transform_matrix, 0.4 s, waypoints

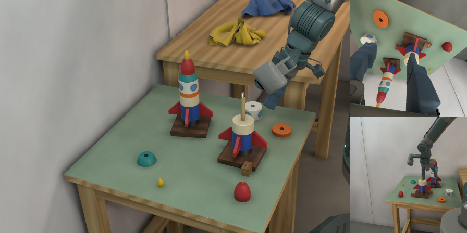R 363 263 176, 35 1 -94, 4 100 3, 70. Base. Camera 151 1320 823, 36 -77 -54, -92 -38 -7
matrix: -0.935 0.042 0.353 0.363 0.049 0.999 0.010 0.263 -0.352 0.027 -0.936 0.176; gripper: 0.070
base: 0.000 0.000 0.000

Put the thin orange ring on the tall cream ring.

matrix: -0.951 -0.308 0.010 0.341 -0.306 0.949 0.071 0.178 -0.031 0.064 -0.997 0.098; gripper: 0.075
